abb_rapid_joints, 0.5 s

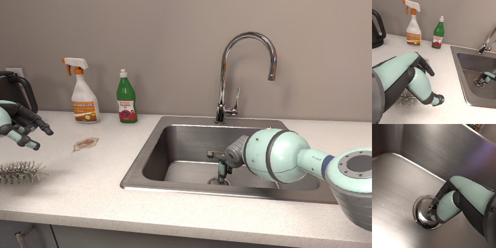R joints 93 4 -124 42 -84 37 -131, 772 -51 761, -1 13 -99, 100 0 -1, 6, tips 16 32 124, 16 60 125, 7 45 63, -10 43 55. L joints 143 89 -119 113 98 -58 60, 507 370 1047, 20 -64 -74, -95 -32 2, 36, tips 15 -11 124, 15 -82 125, 6 -43 74, -10 -40 66. Torso joints 260. Camera 140 10 1243, 92 10 -38, 11 -99 0
T_ROB_R: MoveAbsJ [93.5,4.1,-124.1,42.2,-84.1,37.5,-131.1], vmax, fine, tool0;
T_ROB_R: g_MoveTo 6.1;
T_ROB_R: Set_thumb [15.5,31.5,123.7];
T_ROB_R: Set_index [15.6,60.3,125.1];
T_ROB_R: Set_middle [6.5,44.9,62.7];
T_ROB_R: Set_ring [-9.9,43.3,55.2];
T_ROB_L: MoveAbsJ [142.7,88.7,-118.9,113.0,98.2,-57.7,59.6], vmax, fine, tool0;
T_ROB_L: g_MoveTo 36.3;
T_ROB_L: Set_thumb [15.3,-11.4,124.2];
T_ROB_L: Set_index [14.9,-81.9,125.5];
T_ROB_L: Set_middle [6.2,-43.4,74.4];
T_ROB_L: Set_ring [-10.0,-40.1,66.0];
Set_torso [259.9];

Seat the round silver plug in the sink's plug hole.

T_ROB_R: MoveAbsJ [94.2,4.5,-124.0,43.0,-84.1,37.8,-131.0], vmax, fine, tool0;
T_ROB_R: g_MoveTo 7.4;
T_ROB_R: Set_thumb [15.6,30.6,123.6];
T_ROB_R: Set_index [15.6,61.5,125.2];
T_ROB_R: Set_middle [6.4,44.5,63.4];
T_ROB_L: Set_thumb [15.3,-11.5,124.3];
T_ROB_L: Set_index [14.9,-81.7,125.5];
T_ROB_L: Set_middle [6.3,-43.5,73.8];
T_ROB_L: Set_ring [-10.0,-40.4,65.2];
